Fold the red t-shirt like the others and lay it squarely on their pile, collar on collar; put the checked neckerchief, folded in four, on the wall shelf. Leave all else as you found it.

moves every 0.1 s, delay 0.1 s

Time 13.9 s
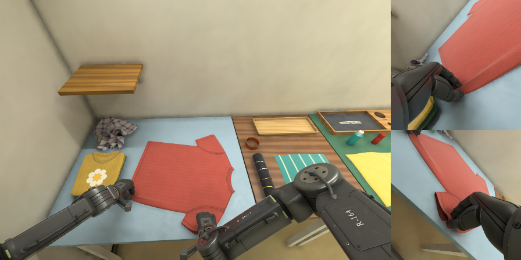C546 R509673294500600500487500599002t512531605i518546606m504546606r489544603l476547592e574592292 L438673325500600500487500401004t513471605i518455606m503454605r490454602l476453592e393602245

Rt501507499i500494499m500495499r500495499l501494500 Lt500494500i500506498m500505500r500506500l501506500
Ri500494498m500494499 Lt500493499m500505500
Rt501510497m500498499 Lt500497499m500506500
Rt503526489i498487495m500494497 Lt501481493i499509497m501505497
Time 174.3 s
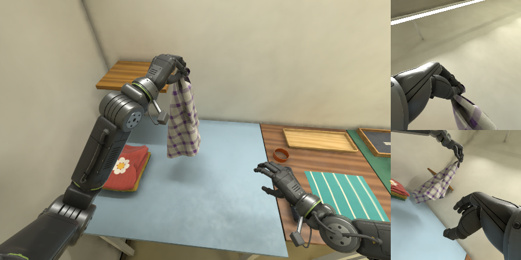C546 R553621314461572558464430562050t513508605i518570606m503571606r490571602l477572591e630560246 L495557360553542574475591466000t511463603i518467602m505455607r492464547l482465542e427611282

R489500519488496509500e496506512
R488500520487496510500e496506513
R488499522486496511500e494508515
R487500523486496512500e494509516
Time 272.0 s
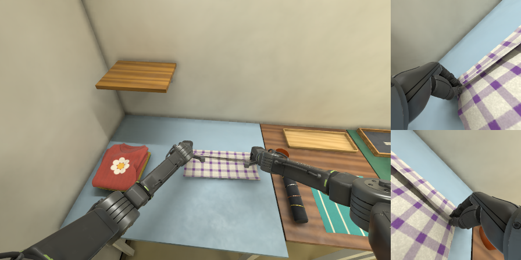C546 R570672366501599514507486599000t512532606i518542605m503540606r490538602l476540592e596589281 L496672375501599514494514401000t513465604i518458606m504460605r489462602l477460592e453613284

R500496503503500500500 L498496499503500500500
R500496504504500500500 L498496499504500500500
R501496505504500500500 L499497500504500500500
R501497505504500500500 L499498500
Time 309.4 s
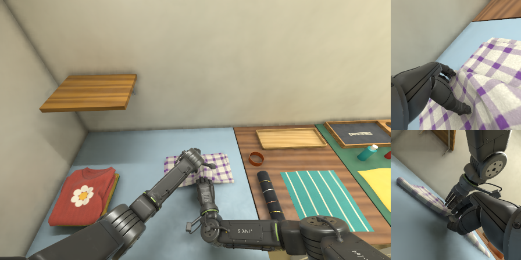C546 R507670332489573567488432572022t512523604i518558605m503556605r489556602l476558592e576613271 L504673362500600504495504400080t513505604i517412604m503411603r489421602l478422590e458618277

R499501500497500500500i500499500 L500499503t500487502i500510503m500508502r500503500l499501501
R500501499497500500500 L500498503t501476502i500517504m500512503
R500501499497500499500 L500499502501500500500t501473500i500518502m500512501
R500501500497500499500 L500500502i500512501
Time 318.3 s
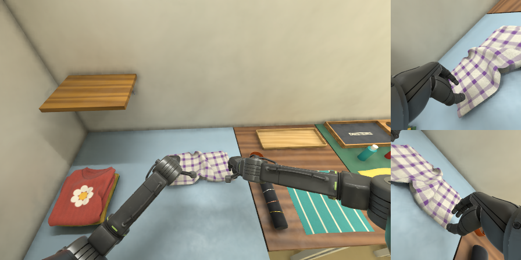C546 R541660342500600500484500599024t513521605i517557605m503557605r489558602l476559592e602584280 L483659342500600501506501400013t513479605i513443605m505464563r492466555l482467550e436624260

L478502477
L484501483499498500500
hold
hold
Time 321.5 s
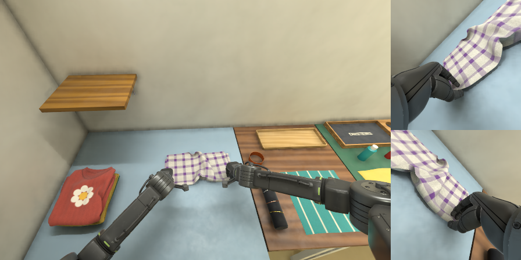C546 R541672344500600500484500599009t513528605i517550605m503550606r489550602l477551592e596591281 L476672337500600500511500401001t513470605i513450606m505464563r492466555l482467550e433626253

Rt500506500i500494500m500494500r500494500l500495500 Lt500494500i501506500
Rt500506500i500494500m500494500r500494500l500495500 Lt500494500i501506500
Rt500507500i500493499m500494500r500494500l500495500 Lt500493499i501507498
Rt500508499i500493498m500494499r500494500l500494500 Lt500493499i501508498
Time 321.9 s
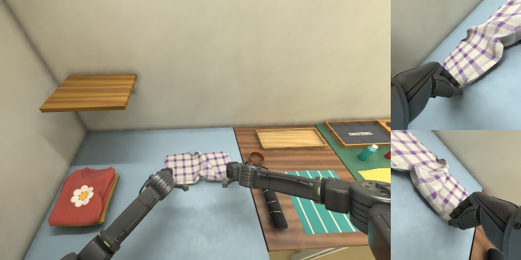C546 R541672344500600500484500599000t513531606i518545606m503543606r489543603l476545592e596591281 L476672337500600500511500401000t513466606i514454606m505464563r492466555l482467550e433626253

Rt500509498i500496499m500498499 Lt500490497i501509497m500500499
Rt501513496i499493498m500496498 Lt501482494i502515494m500500497r500500498l500500498
Rt502519493i499491496m501495497 Lt502477492i503520492
Rt502522492i499489496m501493497 Lt502478492m500500497r500500497
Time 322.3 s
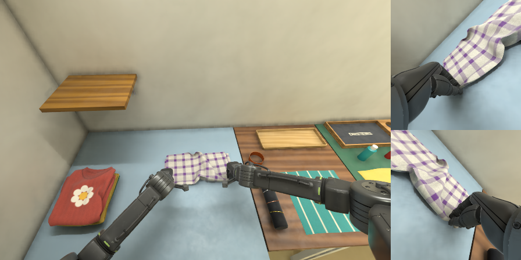C546 R541672344500600500484500599000t512532606i518543606m503542606r489538603l476540592e596591281 L476672337500600500511500401000t512466606i514455606m505463561r492466554l482467549e433626253

Lm500500497l501500498
Rt502521492 Lr500500498
R500500499t502522493i497490496 Lm500500497r500500498l501500498
Rt502522492 Lr500500498l500500498
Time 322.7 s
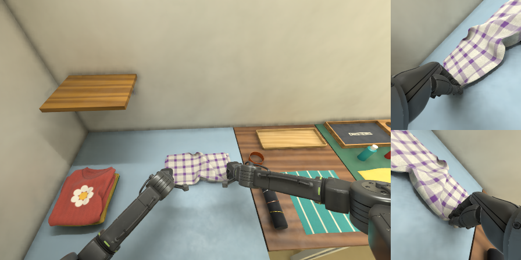C546 R541672344500600500484500599000t512533606i519541605m503542606r489538602l476540592e596591281 L476672337500600500511500401000t513466606i515455606m505463558r492466552l483467547e433626253

Lm500500497r500500498
Rt503522492i500489495m501492496 Lr500500498l500500498
R501500499 Lm500500498r500500498
R500500498 Lm500499498r500499498l500499498
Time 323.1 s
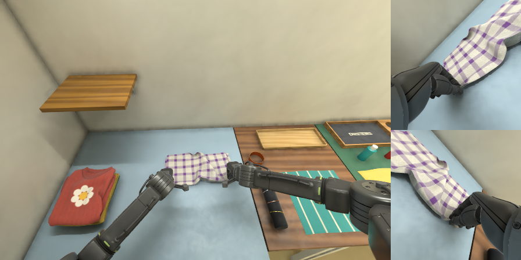C546 R541672344500600500484500599000t511533606i519541605m504542607r489538602l476540592e596591281 L476672337500600500511500401000t513466606i515455606m505463555r492467550l482467545e433626253

Ri497492496
Ri496493497
Lr500499499l500499499
hold
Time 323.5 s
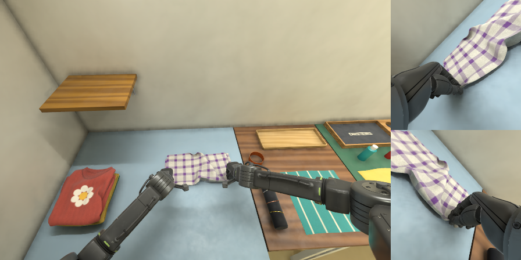C546 R541672344500600500484500599000t511534606i520539604m505543607r489538602l476540592e597591281 L476672337500600500511500401000t513466606i515455606m505462553r492466548l482466543e433626253

hold
Lr499499499
R501499499 L499499499501500500500
R502495499502501500500 L499495498502500500500
R503491499503501501500 L498490498504500501500
R503486500505501501500 L498486499505499501500
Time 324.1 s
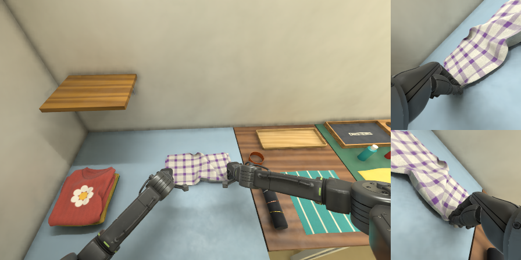C546 R541672344500600500484500599000t511534606i519539604m505542607r489538602l476540592e597591280 L476672337500600500511500401000t513466606i515455606m505462553r491464547l482465543e433626252

R503483500506501501500 L497482499506499501500
R503480502507502501500 L496480500506499501500
R503478503507502501500e509494497 L495477500507499501500
R502475505508501501500 L494475501508499501500
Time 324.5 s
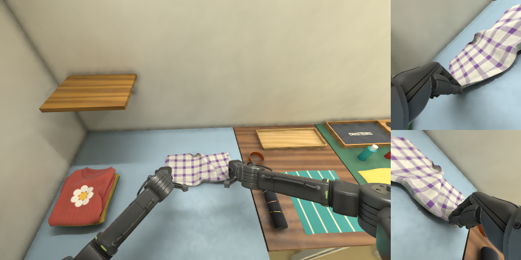C546 R542667344499600506486494599000t511534606i519539604m505542607r489538602l476540592e600590279 L475667337499600506511506401000t513466606i515455606m505462553r491464547l482465543e431626251

R501473506508501501500 L493473502509499501500
R499470510509500501500 L492470504509498501500e491497500
R496467513510498502500 L491467506509497501500
R494465517510497502500 L490465509510497501500
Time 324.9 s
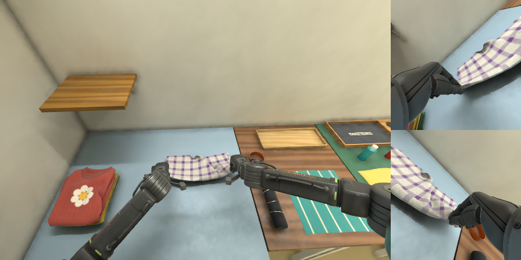C546 R542659347498599515487485598000t511534606i519538604m505542607r489538602l476540592e603588278 L473659338498599515513515402000t513466606i515455606m505462553r491464547l482465543e429625249

R492464520510497502500 L489464512510497502500
R489463522510497501500 L488464514510497502500
R488463524510497501500e496489510 L488464515510496502500
R489466524510496501500e495490511 L489466515509496501500
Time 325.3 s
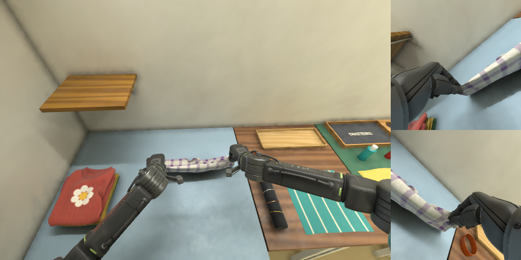C546 R540648353496597525484474595000t511534606i519538604m505542607r489538602l476540592e604585279 L470648342496597525515526405000t513466606i515455606m505462553r491464547l482465543e427624251

R490469523509496502500t503522492e495490510 L490469514509496501500
R491472522508496502500 L491472513508497502500
R491474521508497502500 L492475512508497502500
R492477520507497502500 L492477512507497502500
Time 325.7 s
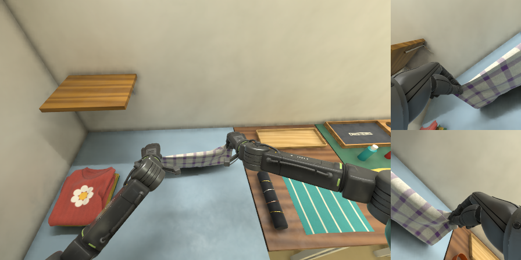C546 R537638361493594534481465592000t511534606i519538604m505542607r489538602l476540592e602582282 L467637347493594534519535408000t513466606i515455606m505462553r491464547l482465543e427624253

R493479519507497501500 L493479512507497501500e507501507
R493481518506497501500 L494481511506497501500e511503505
R494483517506497501500 L495484510506497501500e513504503
R494486515505498502500 L495486508505497501500
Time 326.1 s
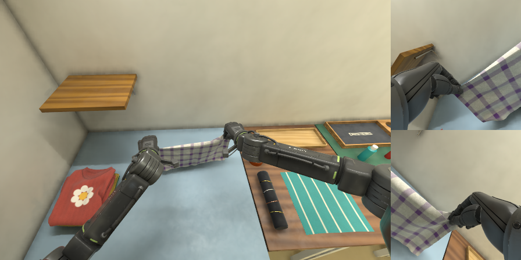C546 R534631368490591541479458588000t511534606i519538604m505542607r489538602l476540592e600580284 L464631351491591541521542412000t513466606i515455606m505462553r491464547l482465543e428624255

R496488512504498501500 L496489507505498501500
R497492507503499501500 L497493504503498501500
hold
L499498500
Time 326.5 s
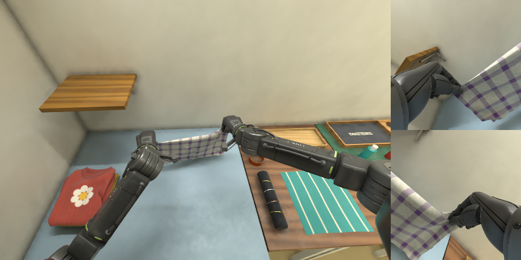C546 R532627373488589545477454586000t511534606i519538604m505542607r489538602l476540592e599580285 L463627354489589545523546414000t513466606i515455606m505462553r491464547l482465543e430624256

hold
hold
hold
hold
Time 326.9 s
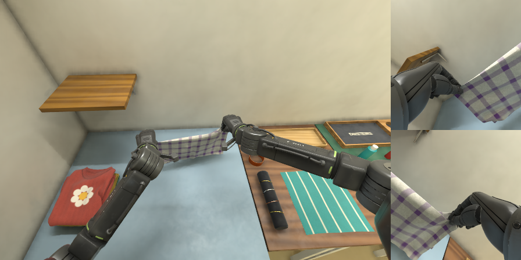C546 R532626373488588545477453585000t511534606i519538604m505542607r489538602l476540592e599580285 L463626354488588545523547415000t513466606i515455606m505462553r491464547l482465543e431624256

hold
hold
hold
hold
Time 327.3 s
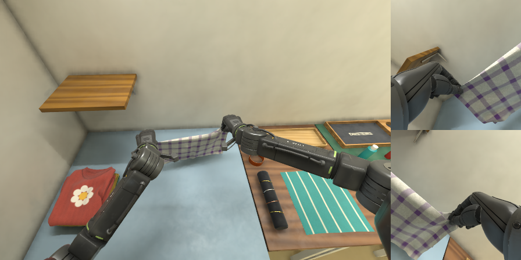C546 R532627373488588545477453585000t511534606i519538604m505542607r489538602l476540592e599580285 L463626354488588545523547415000t513466606i515455606m505462553r491464547l482465543e431624256

hold
hold
hold
hold
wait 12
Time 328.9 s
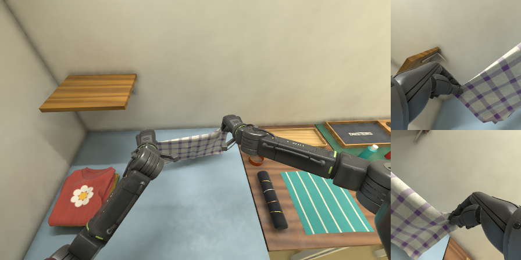C546 R532627373488588545477453585000t511534606i519538604m505543607r489538602l476540592e599580285 L463626354488588545523547415000t513466606i515455606m505462553r491464547l482465543e431624256

hold
hold
hold
hold
hold
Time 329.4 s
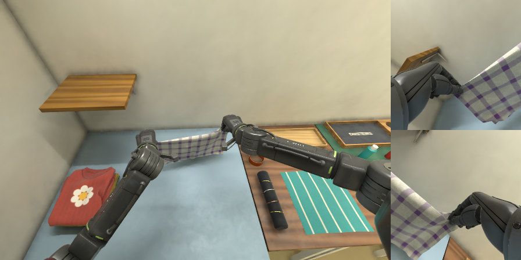C546 R532627373488588545477453585000t511534606i519538604m505543607r489538602l476540592e599580285 L463626354488588545523547415000t513466606i515455606m505462553r491464547l482465543e431624256

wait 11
R500503499 L500503498
R500508498 L500507497
R501512497 L501512496
R501514495 L501514495
R502516494 L501516494
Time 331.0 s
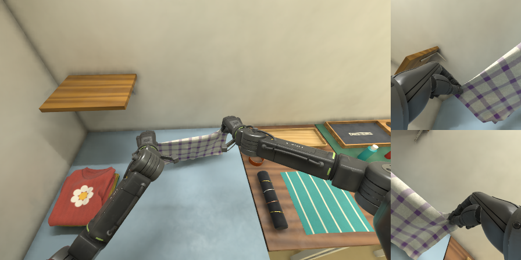C546 R532629373488588545477453585000t511534606i519538604m505543607r489538602l476540592e598581285 L463628354488588545523547415000t513466606i515455606m505462553r491464547l482465543e431624255

R502517493 L501517493
R502518491 L501518491
R503519490e500509494 L502519490
R503520487 L502520487
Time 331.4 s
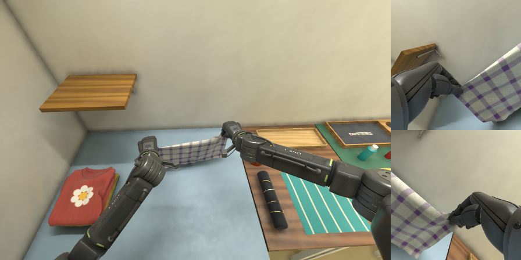C546 R533634371488588545477453585000t511534606i519538604m505543607r489538602l476540592e598585283 L463634352488588545523547415000t513466606i515455606m505462553r491464547l482465543e431625252

R504520485 L503520485
R504520482 L504521482
R505520480 L505521480
R506521479 L506521478
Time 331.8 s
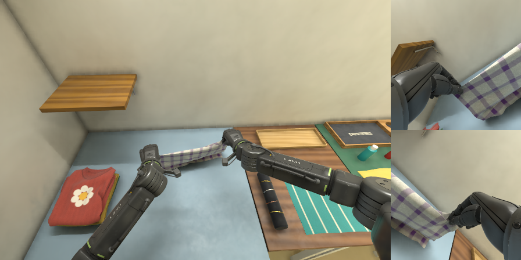C546 R534641367488588545477453585000t511534606i519538604m505543607r489538602l476540592e599589280 L464641348488588545523547415000t513466606i515455606m505462553r491464547l482465543e431626247

R506521478 L506521477
R506521477 L505521477
R506522477 L505522478e499501482
R506522477 L505523477
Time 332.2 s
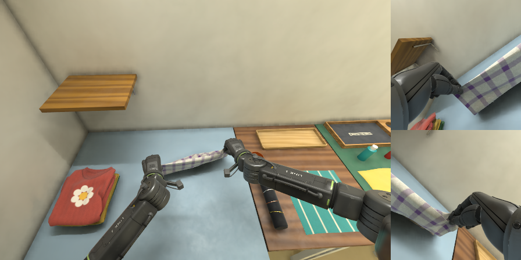C546 R536648360488588545477453585000t511534606i519538604m505543607r489538602l476540592e601593275 L466647342488588545523547415000t513466606i515455606m505462553r491464547l482465543e432627240

R506522478 L506523477
R506522477e504510486 L505522477
R506522477 L506521477
R506521477 L506520477
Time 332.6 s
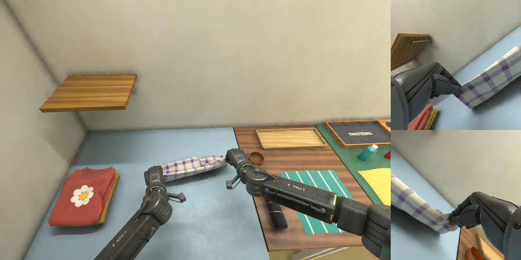C546 R538655354488588545477453585000t511534606i519538604m505543607r489538602l476540592e602597270 L468655335488588545523547415000t513466606i515455606m505462553r491464547l482465543e432627234

R506519478 L506519478
R505518478 L505519478
R505517478 L505517478
R505516479 L505516478
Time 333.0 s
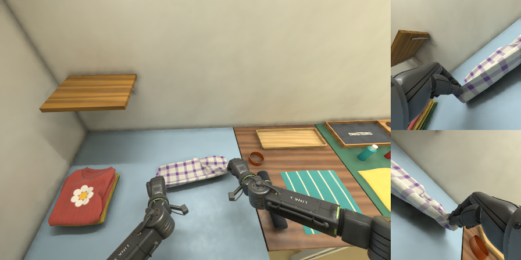C546 R539661347488588545477453585000t511534606i519538604m505543607r489538602l476540592e603600265 L470661328488588545523547415000t513466606i515455606m505462553r491464547l482465543e433627229

R505515479 L505514479
R505513480 L504514480
R505512481 L504513482
R504510483 L504511482
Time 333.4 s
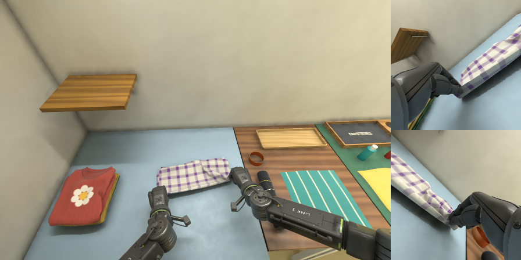C546 R541666340488588545477453585000t511534606i519538604m505543607r489538602l476540592e604603260 L472666321488588546523547415000t513466606i515455606m505462553r491464547l482465543e434626224

R504510483 L504509484
R504508485 L503508485
R503507487 L503507487e498498495
R502505491 L501505491
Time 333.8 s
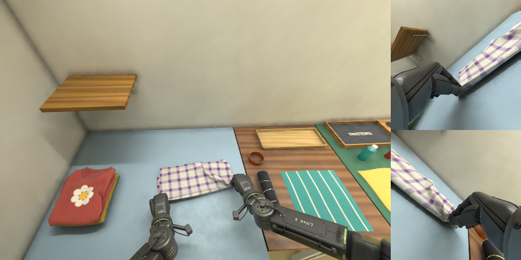C546 R543670335488588545477453585000t511534606i519538604m505543607r489538602l476540592e605604256 L473669316488588545523547415000t513466606i515455606m505462553r491464547l482465543e435626220

L500503494
hold
hold
hold
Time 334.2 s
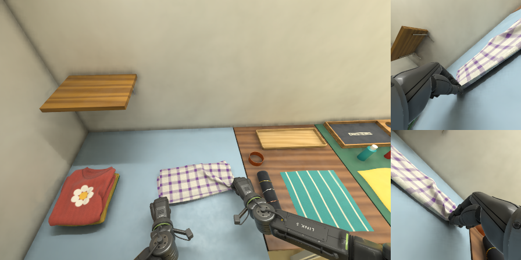C546 R543671333488588545477453585000t511534606i519538604m505543607r489538602l476540592e606605255 L474671314488588545523547415000t513466606i515455606m505462553r491464547l482465543e434626220

hold
hold
L499500500
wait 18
R500499499499500500500t503518494i498496498m499494497r500502500l500502500 L499500499499500500500t501483494i502516493m500500501r500500501l500500501
R500499499498500499500t502505498i499506501m499503499r500507500l498510501 L499500499498500499500t500497498i500503498m500501504r500500503l501502502
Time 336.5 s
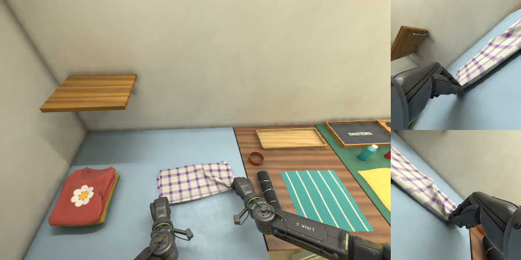C546 R543671333488588545477453585000t511534606i519538604m505543607r489538602l476540592e606605255 L474671314488588545523547415000t513465606i515455606m505462553r491464547l482465543e434626220

R500499499497500499500t502491499i500515502m499512499r499516500l499516501 L499499499497500499500t500511499i499489500m500501507r500502507l501503504
R500499499497500499500t502487499i500516502m500512500r500515500l500514500 L499499499497500499500t500516499i499486500m500501507r500501505l500501504
R499499499497499499500t501485499i500515500m500513499r501510500l502511499e502494507 L500499499497500499500t500518498i499485499m500500504l500501503
R499498499497499499500t500491499i500508499m500506499r501507500 L500499499497501499500t500510499i499492499m500500502r500500502
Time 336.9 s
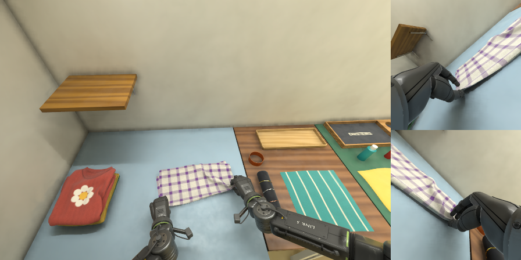C546 R543671333489590543477456587014t513526605i518553606m503553606r489553602l476555592e606604256 L474671314489590543524544413008t513475605i513445606m505464560r491466552l482467547e434626220

R500498499496500499500i500503499m500503499l501504499 L500498499497501499500t500505500m500500502l501500501
R500498498496500499500l500502500 L499498499496501499500i500501500r500500502l501500501
R500495498494500498500 L499496498494501499500i500501500l501500501
R500492499493500498500 L499493498492501498500l500500502
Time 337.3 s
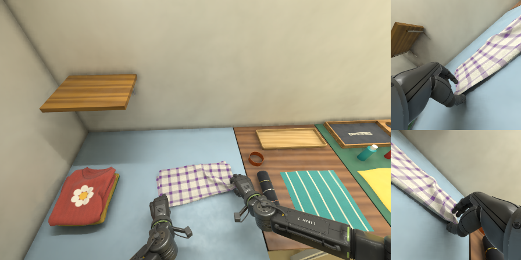C546 R543671333489591539476460588025t513521604i518558605m503558605r489558602l477560592e607602258 L474671314490591539523540412017t513482604i513440605m505464562r491466554l482467548e433626220

R500489499491500498500t500500501 L500489498491502498500t500499500
R500486498491500497500 L500486498491502498500r500501501
R500484498490500497500 L500484499491504498500
R500483497490500497500t500501500 L499483500491506498500
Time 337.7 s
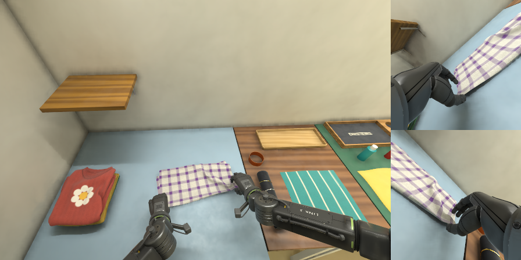C546 R544668332492595530475468592025t513520605i518558605m503558605r489558602l477560592e608598261 L474668313492595530523531408017t513481605i513440605m505464562r491466555l482467550e432625221

R500482497490500497500 L499482501491508498500
R500481496491500498500 L499481502491509498500
R500479497491500498500 L498479503490509498500
R500479496491499498500 L498478504491509498500
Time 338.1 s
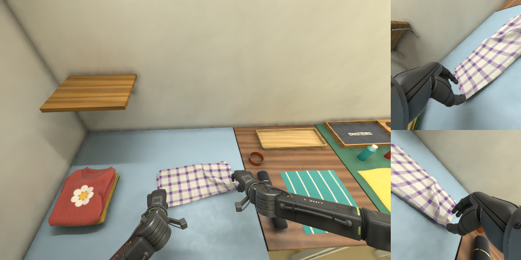C546 R544662331495598520475479594024t513521605i518558605m503558605r489558602l477560592e611593264 L474662313497598521515521403016t513481605i513440605m505464562r491467556l482467550e429625224

R500483497 L499483503
hold
L499496500498501500500
hold
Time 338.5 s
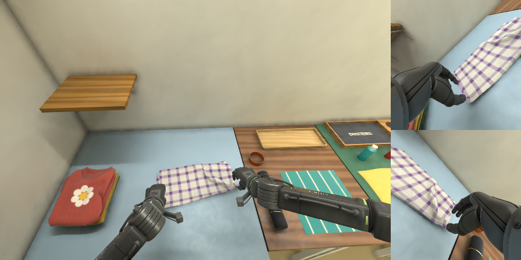C546 R544658330496599514474486595024t513521605i518558605m503558605r489558602l477560592e612588267 L474657314499599514509514401016t513481605i513440605m505464562r491467556l482467550e425624228

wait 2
Rt500499500i500501500m500499500
Rt500493501i499509502m500494497r500496498l500499500
Rt500481501i497520501m501482481r501484488l503488496
Rt500473500i496527499m501481468r502475470l506475482
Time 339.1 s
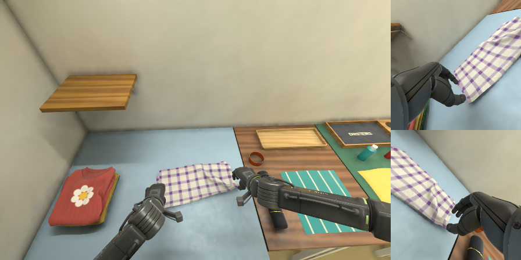C546 R544657330496599514474486595026t513520605i518560606m503556605r489557602l477560592e612588267 L473657314499599514509514401016t513481605i513440605m505464562r491467556l482467550e425624229

Rt500475498i496522497m502488466r502481461l506474467
Rm501497478r501492466l503486466
Rm501498490r501499484
Rm500499494r500500496l500500491
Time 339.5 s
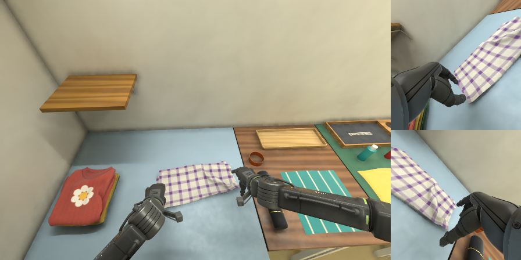C546 R544657330496599514474486595058t513492604i513587604m505538568r492533563l483532562e612588267 L473657314499599514509514401016t513481605i513440605m505464562r491467556l482467550e425624229

Rr500500498
R498499499t500509501i500495501r500501497l500500497 L500499502500502500500
R496498498t500515501i500490501 L501498507500505500500
R493497496499501499500t500515501i500487501 L501496512500509500500
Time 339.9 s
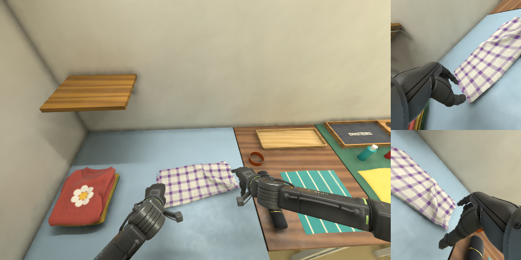C546 R544657330496599514474486595058t513491604i513588604m505537562r492533557l482532552e612588267 L473657314499599514509514401016t513481605i513440605m505464562r491467556l482467550e425624229

R492497495t500512500i500487500l500500499 L501495516499512501500
R490497494t500512500i500487500e496500506 L502495518499514501500
R489497493499500500500t500513500i500487500 L503495520498515500500
R488497493498500500500t500512500i500488500 L504495521498517500500
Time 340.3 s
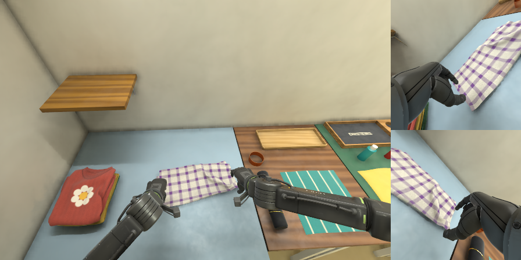C546 R542657329497599513474487596033t513509605i513571605m505537562r492534555l482533550e611588268 L474656319500599513497513401016t513481605i513440605m505464562r491467556l482467550e422624235

R487497493t500501500i500498500 L505495522498518500500
R486497493498500499500t500505499i500494499m500500499r500500499l500500499 L506496523498519500500
R485498493498501499500t500501500i499497500m500500501r499500500l501500500 L507496524498520500500
R484498493t500504500 L508497523498521500500
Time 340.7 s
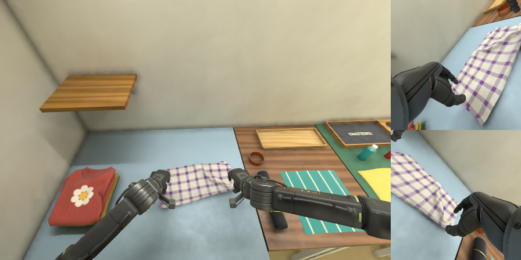C546 R538656327497599511475489596020t513517605i513562605m505537562r492534555l482533550e610588270 L476655326501599510478510403016t513481605i513440605m505464562r491467556l482467550e418621245

R483498494498501500500t500501500i500499500m500500501r500500501 L509497523498522501500
R482498494t500508498i501492498m500500498r500500499l500500499 L510497522498522500500
R482499495498500500500t500502500i500498500m500500499r501500500l500501500 L510498522498523500500
R481499496498500499500t500506499i500494499m500500499r500500499l500500499 L511498521498523500500
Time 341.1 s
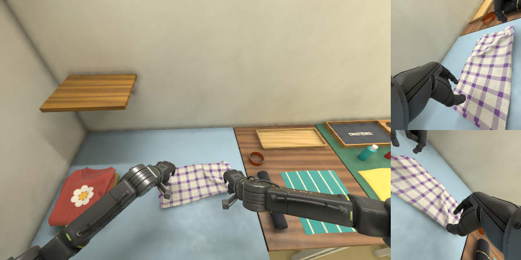C546 R533655325498600509475491597013t513521604i513558605m505537562r492534555l482533550e607590272 L479654333502600507456508410016t513481604i513440605m505464562r491467556l482467550e415618256

R481500497498500499500t500497501i500503501m500500501r500500501l500500501 L511499520498523501500
R480500497498500499500i500502501e484504512 L513499518498523501500
R480501498498501500500e484504512 L515501516498523501500
R481502498498501500500 L517501515499522501500
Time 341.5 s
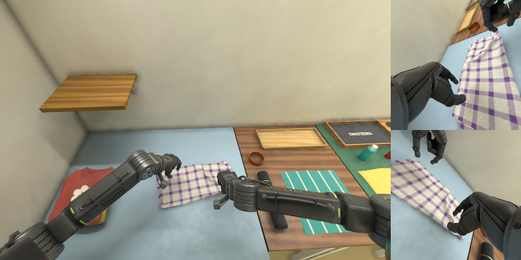C546 R527655324499600507475493597011t513523604i513557605m505537562r492534555l482533550e602592274 L482654340503600504435505424016t513481604i513440605m505464562r491467556l482467550e414613267

R481503499498501500500 L520503514499522501500
R481504499498500499500 L521503513500521501500
R481504499498500499500 L523505511500520501500
R481505499498501499500 L524506510500519501500
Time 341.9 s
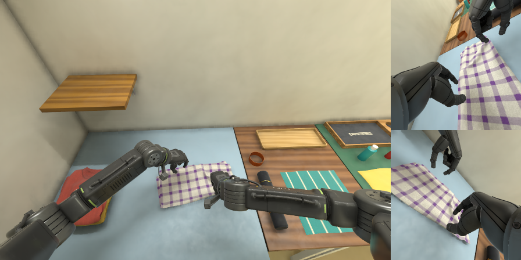C546 R521657324499600504476496597013t513521604i513558606m505537562r492534556l482533551e597594278 L488655345502600502418503442016t513481604i513440605m505464562r491467556l482467550e418610276

R481505499498501500500 L524507509499519501500
R483506500498501500500 L523507507499518501500
R483505500 L522506506499516501500
R485505500499500500500 L521506504500514501500
